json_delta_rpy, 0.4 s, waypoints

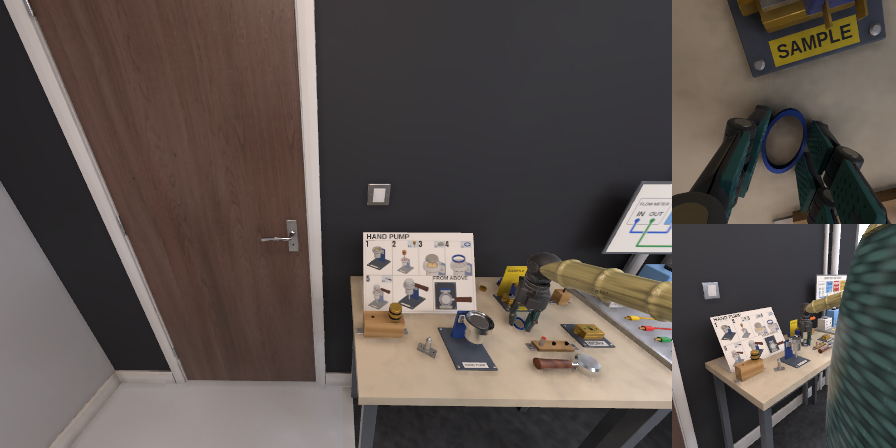R 893 -468 818, 0 0 -100, -34 -94 0, 34. Base. Camera 140 21 1482, 88 21 -42, 23 -97 0

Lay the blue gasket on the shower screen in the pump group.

{"arm": {"position": {"x": -2.9, "y": 2.3, "z": 54.4}, "rotation": {"roll": 0.0, "pitch": 0.0, "yaw": -4.5}, "grip": 0.29}}
